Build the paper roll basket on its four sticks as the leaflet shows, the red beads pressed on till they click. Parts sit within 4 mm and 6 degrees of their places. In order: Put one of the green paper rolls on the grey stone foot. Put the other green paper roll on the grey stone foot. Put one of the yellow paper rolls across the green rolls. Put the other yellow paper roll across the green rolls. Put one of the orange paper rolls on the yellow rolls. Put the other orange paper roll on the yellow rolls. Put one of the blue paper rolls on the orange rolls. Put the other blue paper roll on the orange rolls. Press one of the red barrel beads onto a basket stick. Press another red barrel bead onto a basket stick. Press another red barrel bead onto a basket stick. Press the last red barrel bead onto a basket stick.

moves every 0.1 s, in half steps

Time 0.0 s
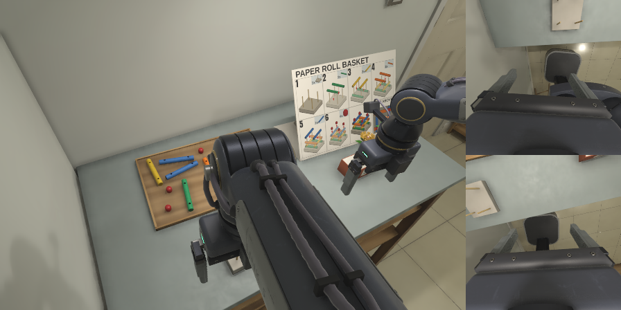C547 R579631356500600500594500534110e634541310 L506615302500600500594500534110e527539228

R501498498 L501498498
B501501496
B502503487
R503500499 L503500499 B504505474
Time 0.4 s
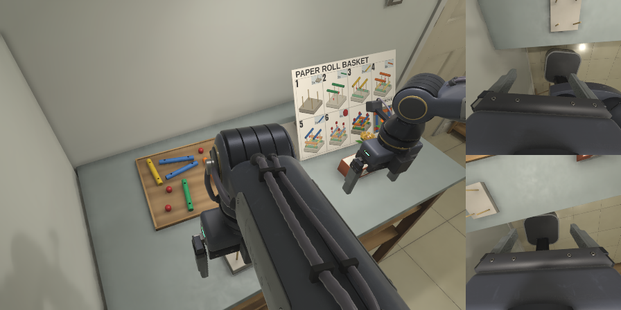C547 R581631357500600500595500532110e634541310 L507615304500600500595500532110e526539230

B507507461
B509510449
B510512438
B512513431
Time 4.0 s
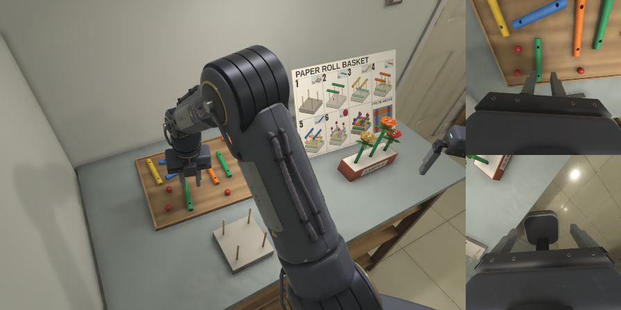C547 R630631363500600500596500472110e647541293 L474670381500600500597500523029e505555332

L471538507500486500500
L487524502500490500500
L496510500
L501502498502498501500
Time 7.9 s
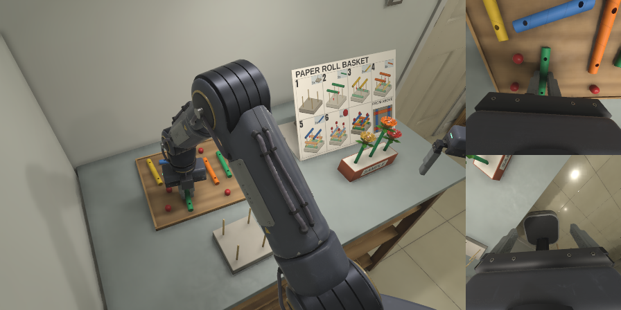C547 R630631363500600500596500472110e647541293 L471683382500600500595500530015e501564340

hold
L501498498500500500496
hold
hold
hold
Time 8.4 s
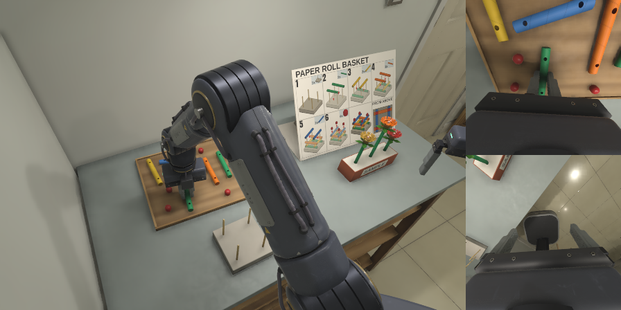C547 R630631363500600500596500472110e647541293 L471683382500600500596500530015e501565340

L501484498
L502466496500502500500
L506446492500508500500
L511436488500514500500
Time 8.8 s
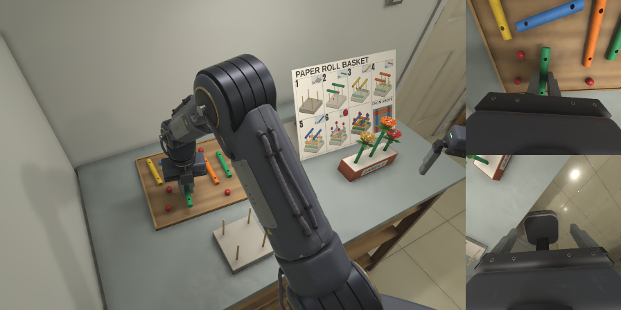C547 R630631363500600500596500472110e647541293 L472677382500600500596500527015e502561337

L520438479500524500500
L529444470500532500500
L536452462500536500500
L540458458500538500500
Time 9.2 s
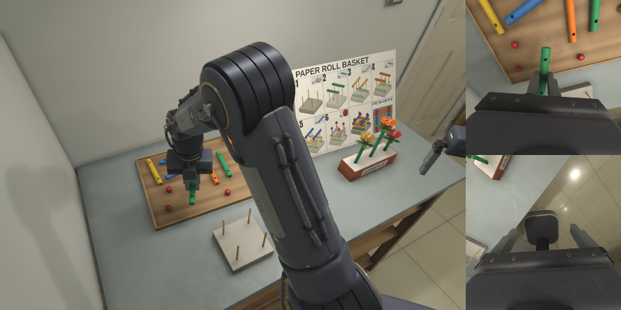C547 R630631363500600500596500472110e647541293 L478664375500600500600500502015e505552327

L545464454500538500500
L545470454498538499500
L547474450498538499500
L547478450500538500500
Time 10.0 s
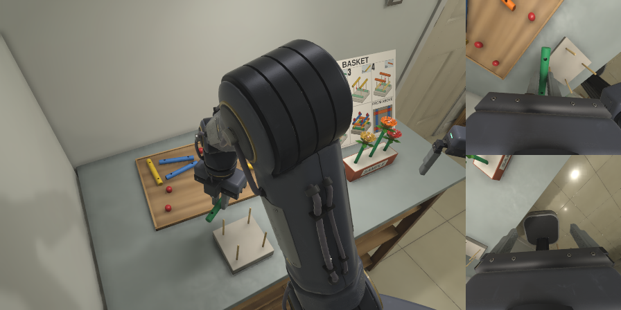C547 R630631363500600500596500472110e647541293 L498655355500600500586500449015e512541304

L548492448500536500500
L550494449500536500500
L550496449500538500500
L549500447498538499500
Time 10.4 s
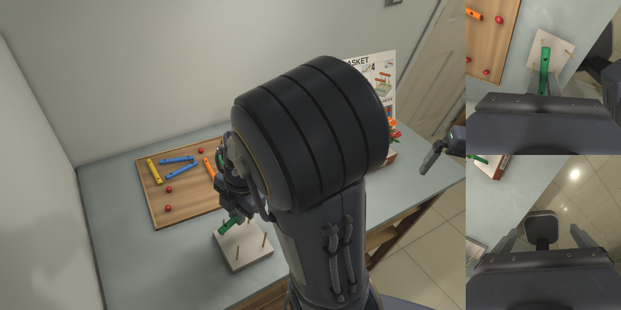C547 R630631363500600500596500472110e647541293 L508654345500600500569500427015e514538293

L548506448498538499500
L544514455500536500500
L529516470500528500500
L517516482499520497500
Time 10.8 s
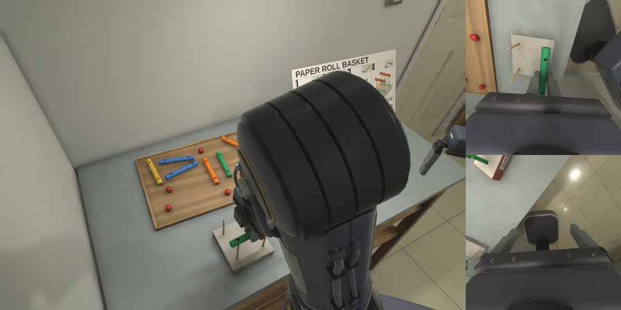C547 R630631363500600500596500472110e647541293 L516657337500600499550500413015e515538288

L506508492501510498500
hold
hold
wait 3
L499500497
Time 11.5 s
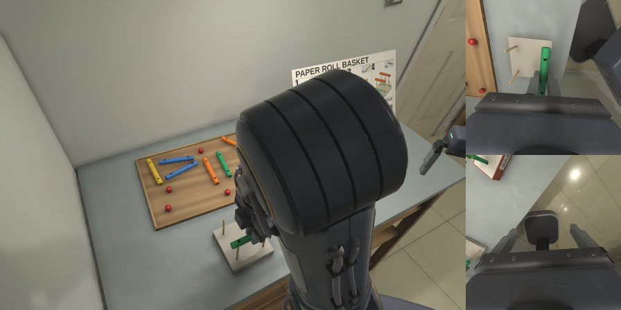C547 R630631363500600500596500472110e647541293 L516658337500600500547500412015e515538288

L497502496
hold
hold
L501498498
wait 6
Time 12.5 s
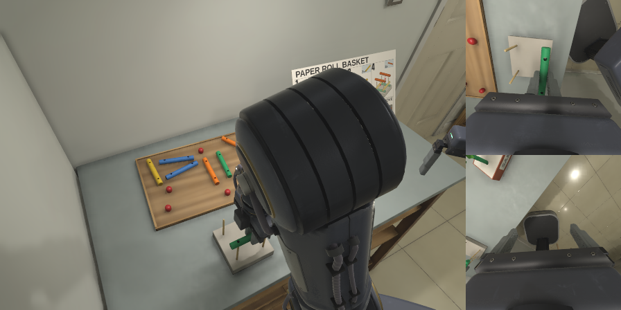C547 R630631363500600500596500472110e647541293 L516659337500600500547500412015e515538288

L502502501
L502504501502502501500
L502506501
L501510498
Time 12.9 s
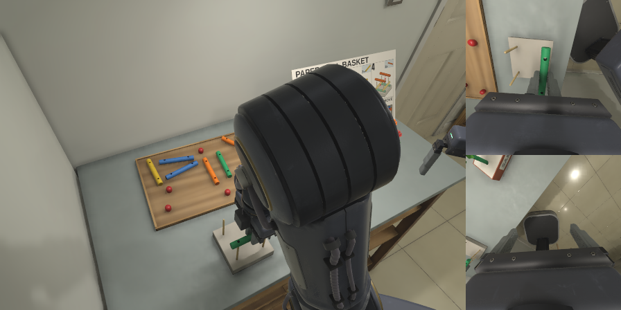C547 R630631363500600500596500472110e647541293 L516660337500600501546500411015e515538290

L501518498
L499528497
L499544497
L501558498
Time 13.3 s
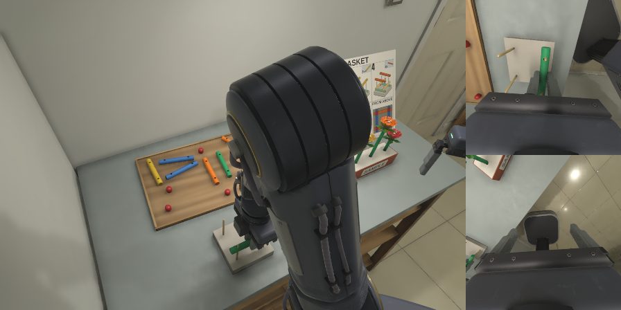C547 R630631363500600500596500472110e647541293 L516668337500600500547500411015e513539298

L501560498
L499554497
L502536496
L502522496
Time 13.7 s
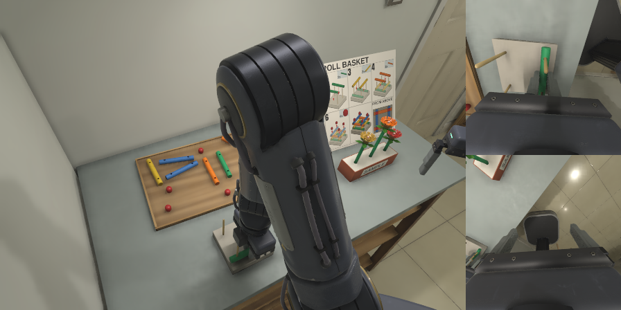C547 R630631363500600500596500472110e647541293 L516678337500600500547500411015e510544315

L501508498
hold
hold
L501498498500500500514
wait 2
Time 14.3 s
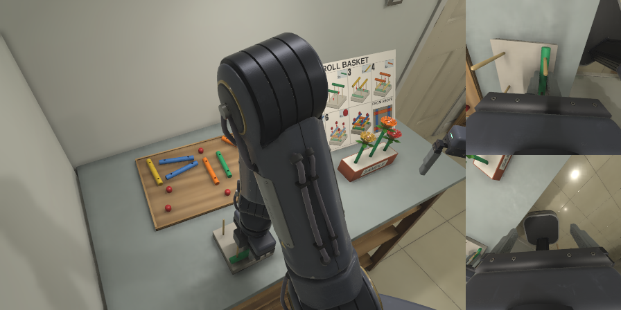C547 R630631363500600500596500472110e647541293 L516679337500600500547500412016e511545317

hold
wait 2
L499500497
hold
hold
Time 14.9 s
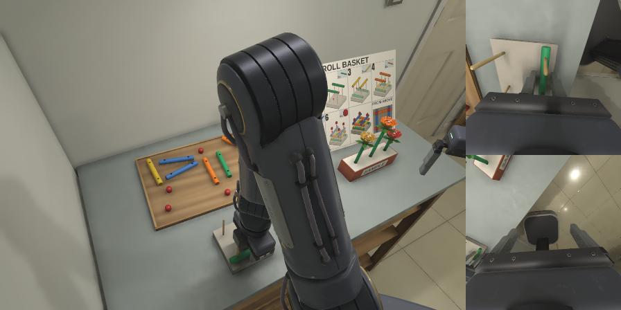C547 R630631363500600500596500472110e647541293 L516679337500600500547500411029e510545317

L501498498
hold
L501496498
L501484498
L501466498
L499436497
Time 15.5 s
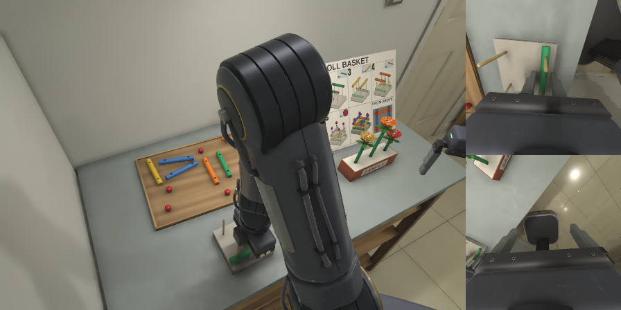C547 R630631363500600500596500472110e647541293 L516676337500600500547500412029e511543312

L499414502
L499416511500496500500
L497434523500490500500
L492458545500480500500
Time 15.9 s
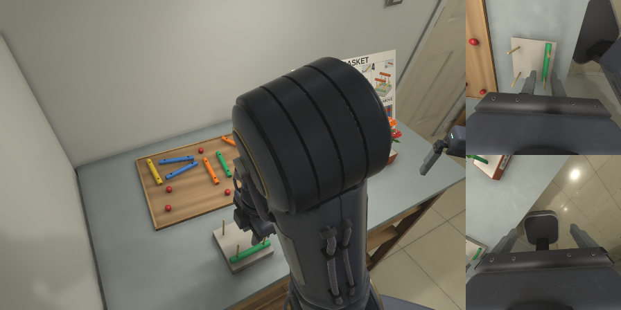C547 R630631363500600500596500472110e647541293 L515659340500600501549501413029e514538292

L485476562500470500500
L484492569498466499500
L483496570500464500500
L484500569500464500500
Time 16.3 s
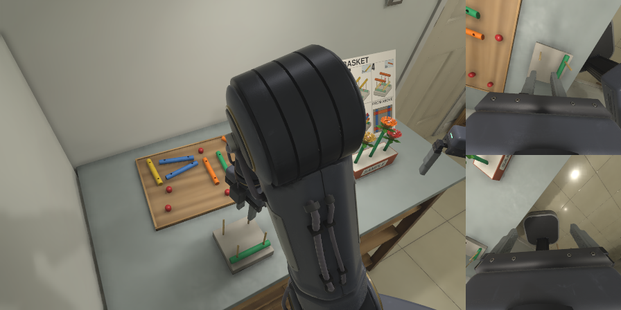C547 R630632363500600500596500472110e647541293 L512656354500600500569500427029e513540301

L484502569500464500500
L484504569500462500500
L483506570502462501500
L484508569502464501500
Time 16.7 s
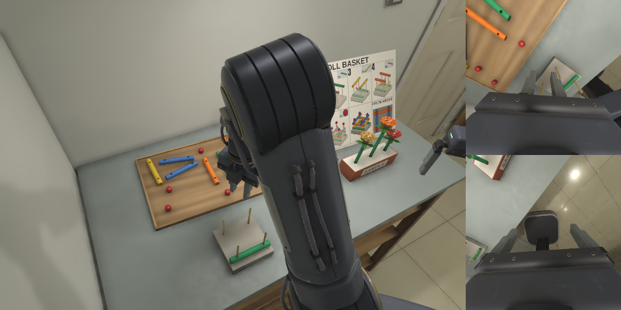C547 R630631363500600500596500472110e647541293 L508657369500600500586500449029e511543314

L484510569502464501500
L485510567502464501500
L484512569500464500500
L484514569500462500500
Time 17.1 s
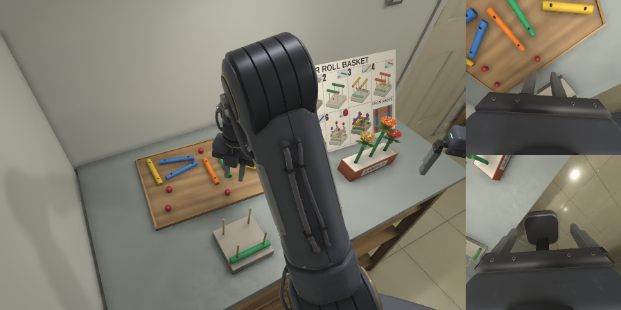C547 R630631363500600500596500472110e647541293 L505660384500600499596500474029e511549326

L485516567502462501500
L485516567502464501500
L485518567502464501500
L486522565502464501500
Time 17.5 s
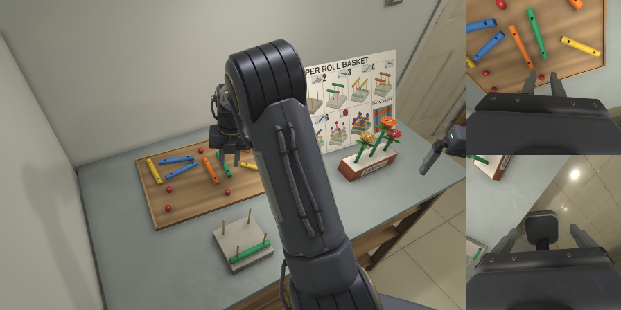C547 R630631363500600500596500472110e647541293 L501664399500600499600500501029e512557339

L485524562502464501500
L485530558500464500500
L489534551500464500500
L492530532502472501500
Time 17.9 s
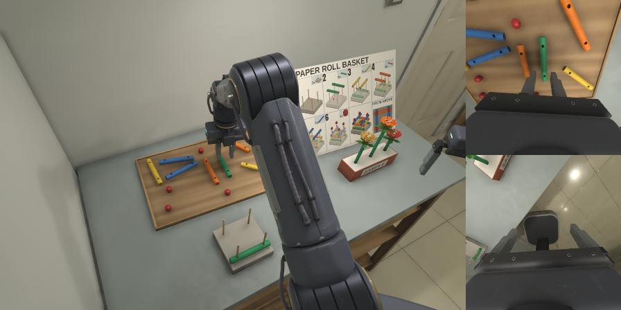C547 R630631363500600500596500472110e647541293 L498671412500600499596501528029e513567350

L497522514502480501500
hold
L501502498503496499500
L501498498
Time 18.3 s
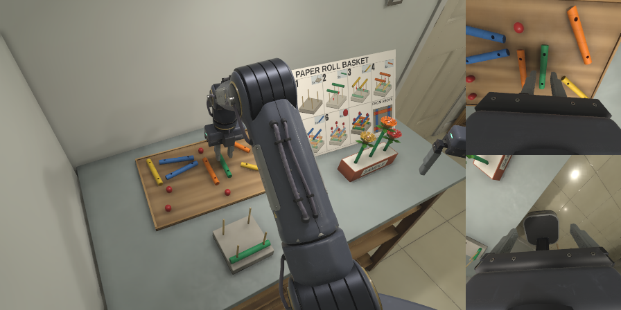C547 R630631363500600500596500472110e647541293 L498674414500600500593500537029e513570352

hold
hold
hold
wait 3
L500510496
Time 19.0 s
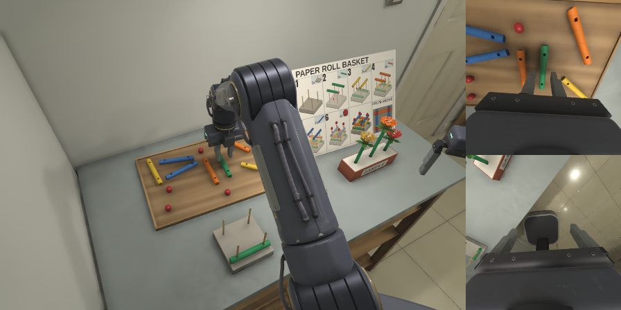C547 R630631363500600500596500472110e647541293 L498674414500600500593500537029e513570352

L500524496500498500500
L500532496
L499534497
L501526498
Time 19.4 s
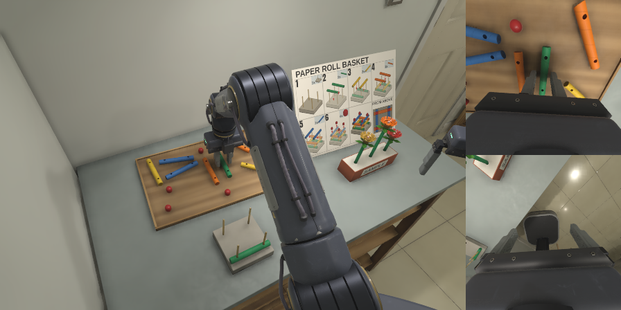C547 R630631363500600500596500472110e647541293 L497682414500600500593500538029e513573354

L501516498
hold
hold
L501498498500500500496
hold
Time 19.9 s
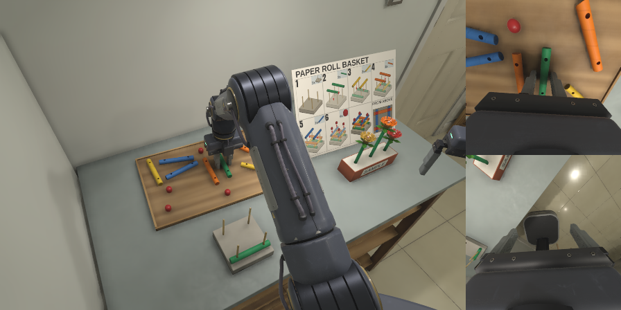C547 R630631363500600500596500472110e647541293 L497683414500600500593500538029e513574355

hold
L502498496500500500496
hold
L501498498502500501496
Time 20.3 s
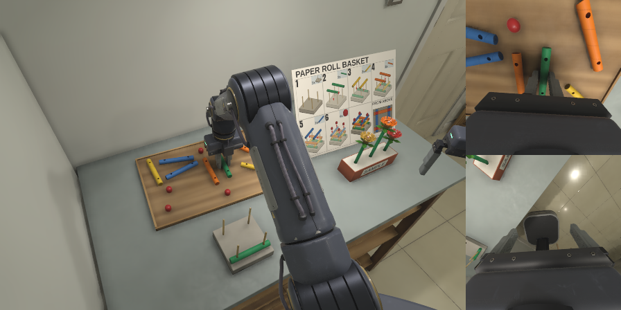C547 R630631363500600500596500472110e647541293 L497683414500600500593500538017e512574355

hold
L501496498500500500496
hold
L501498498500500500496
hold
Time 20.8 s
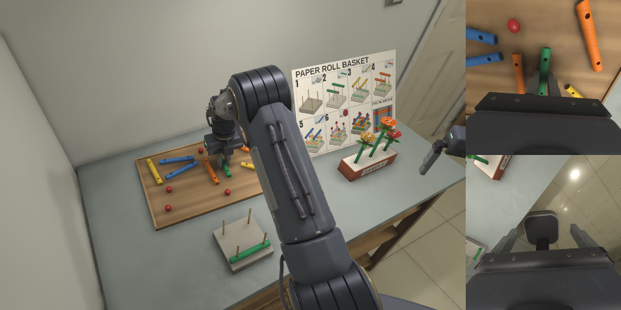C547 R630631363500600500596500472110e647541293 L497683414500600500593500538015e513574355

L502498496500500500496
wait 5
L503496499
hold
hold
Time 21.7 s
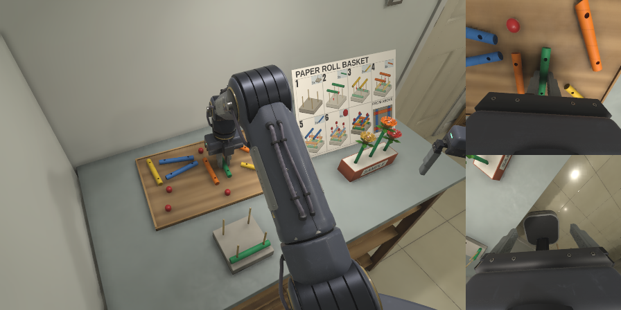C547 R630631363500600500596500472110e647541293 L497683414500600500593500538015e513574355

hold
L502482496
L500466496
L502456488500494500500
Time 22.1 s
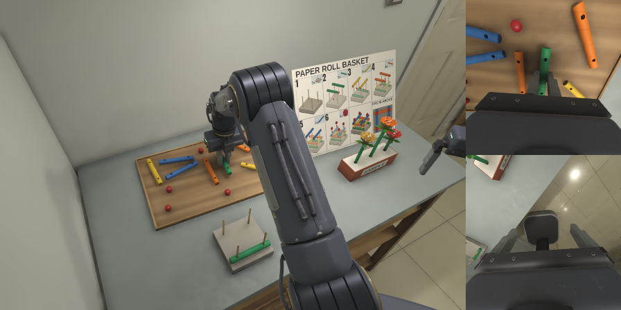C547 R630631363500600500596500472110e647541293 L497679414500600500592500538015e513572354

L505458478499486502500
L507460465499476502500
L508464459500466500500
L508468455500462500500
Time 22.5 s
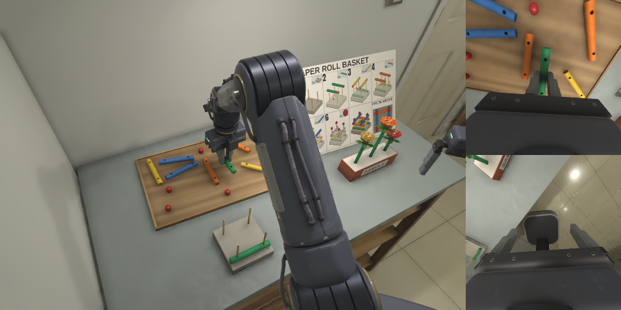C547 R630631363500600500596500472110e647541293 L499671407500600500583500556015e515564348

L508472455500462500500
L509472453500462500500
L510474451500462500500
L508476450500462500500
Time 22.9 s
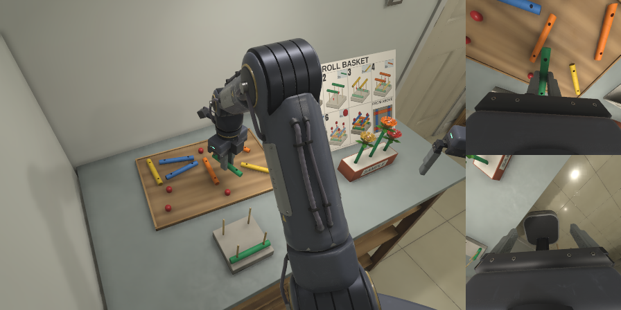C547 R630631363500600500596500472110e647541293 L500666397500600500564500577015e517556341

L508476450500462500500
L508476450500462500500
L508478450500462500500
L508480450498464499500
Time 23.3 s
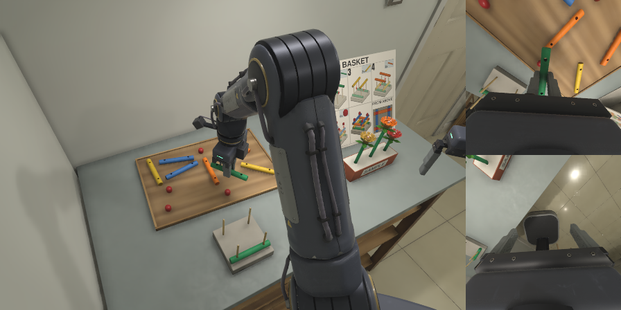C547 R630631363500600500596500472110e647541293 L502661387500600500540500592015e519549333

L511482449498464499500
L511482449500462500500
L509482448500462500500
L508482447500462500500
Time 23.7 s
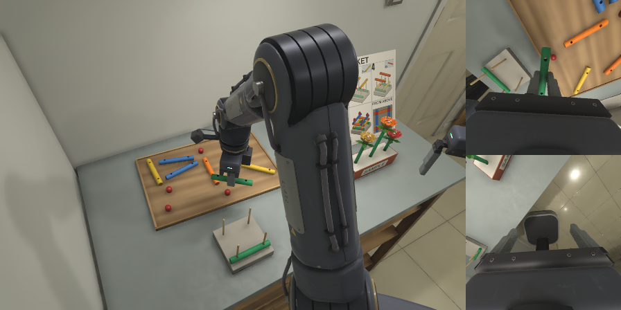C547 R630631363500600500596500472110e647541293 L504658376500600500514500599015e520544324

L508484450500462500500
L509486448500462500500
L509488448500464500500
L508490446500464500500
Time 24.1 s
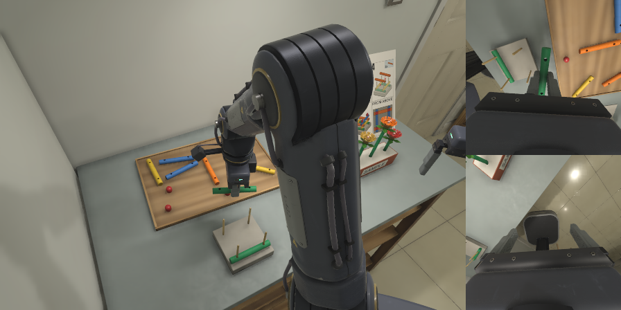C547 R630631363500600500596500472110e647541293 L506655366500600500486500599015e519541314

L508494446500462500500
L509500448500462500500
L510508451498462499500
L506514463498470499500
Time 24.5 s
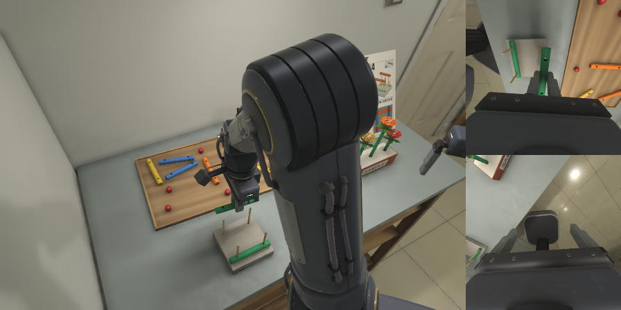C547 R630631363500600500596500472110e647541293 L507656355500600500460500591015e516539304

L503516481499480502500
L500510491499490502500
L500504496500496500500
hold
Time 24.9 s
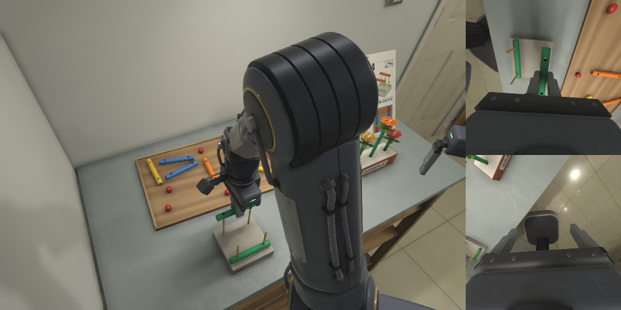C547 R630631363500600500596500472110e647541293 L507658354500600499453500588015e517539305

L501498498
hold
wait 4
L504502497
L504506497500498500500
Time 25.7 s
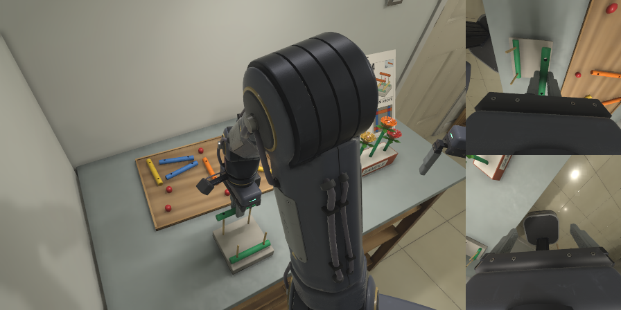C547 R630631363500600500596500472110e647541293 L508659354500600500454500589015e517539305

L504510497
L501510498
L501516498
L501526498
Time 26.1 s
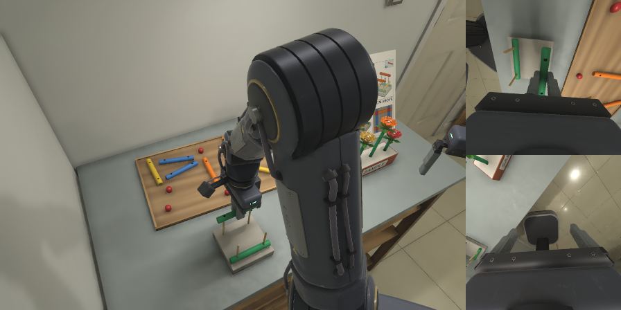C547 R630631363500600500596500472110e647541293 L508661354500600499453501588015e518540309

L501546498
L501562498
L501562498e498528567
L501554498e491528556
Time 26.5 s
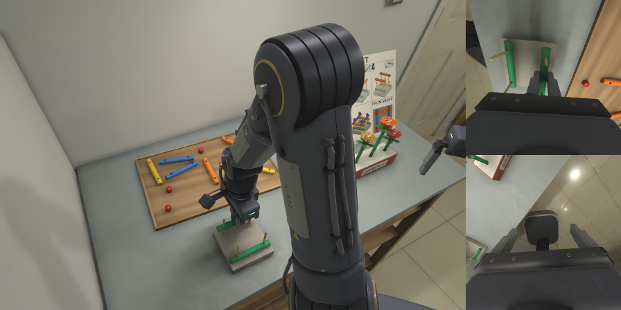C547 R630632363500600500596500472110e647541293 L508673354500600499453501588015e520544322

L500538496e493520539
L502522496
L501508498
hold
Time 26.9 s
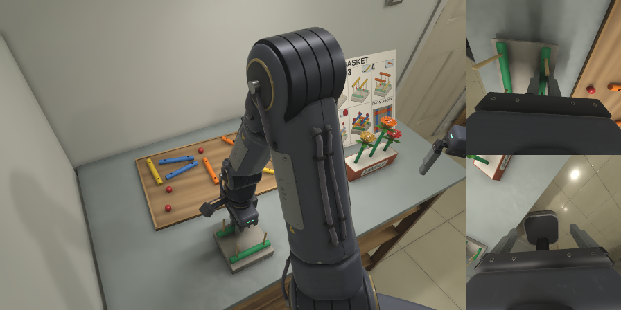C547 R630631363500600500596500472110e647541293 L508679354500600499453501588015e518547328

hold
L501500498500500500514
hold
hold
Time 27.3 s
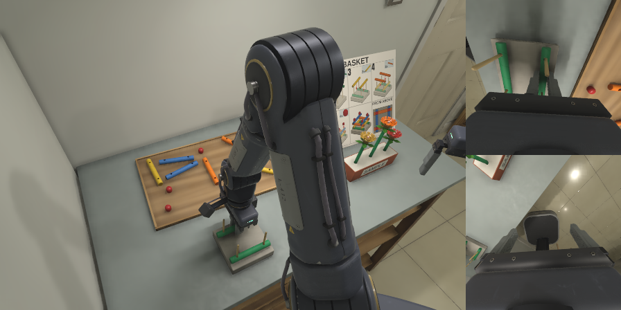C547 R630631363500600500596500472110e647541293 L508679354500600500453501588023e518547328

hold
hold
hold
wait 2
L501482498
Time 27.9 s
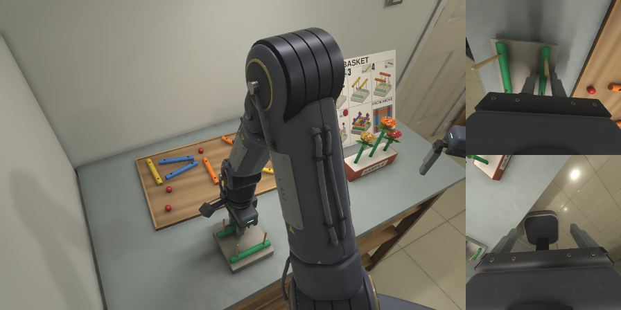C547 R630631363500600500596500472110e647541293 L508679354500600499453501588029e518547328

L501462498
L501434498
L502414501
L509412521500504500500
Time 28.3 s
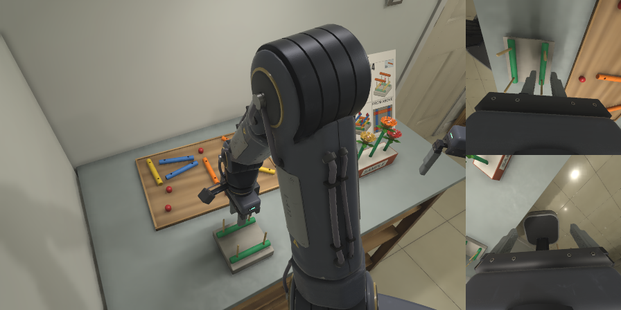C547 R630631363500600500596500472110e647541293 L508664355500600500453500588029e519541315

L517428545499510502500
L524460574499520502500
L530490593500530500500
L534510602500536500500
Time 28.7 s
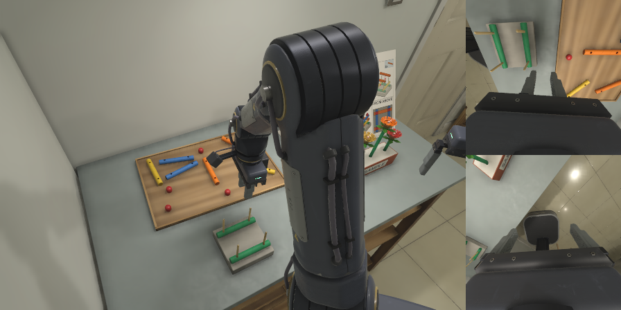C547 R630632363500600500596500472110e647541293 L513658372500600499469501595029e521541317

L533518599500538500500
L533522597501538498500
L533528597503536499500
L532534598503536499500
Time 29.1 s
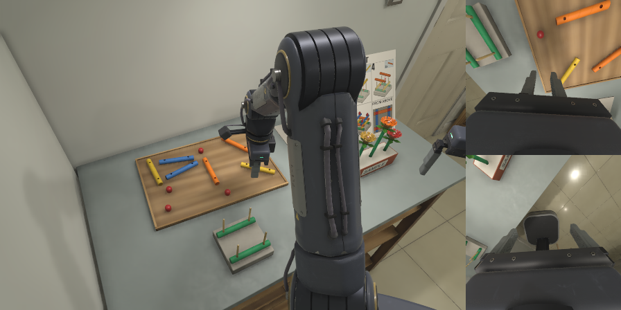C547 R630631363500600500596500472110e647541293 L520663393500600499496501600029e527549335

L531538591502536501500
L525538577502536501500
L522538561503536499500
L513530536503530499500
